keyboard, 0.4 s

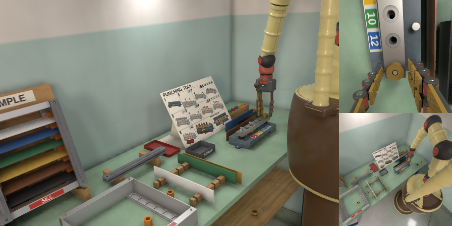R 467 563 1532, 0 100 0, -71 1 70, 46. Base. Camera 1483, -2 33 94, 100 7 0

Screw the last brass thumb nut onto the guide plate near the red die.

> d1 r22 w1 q1
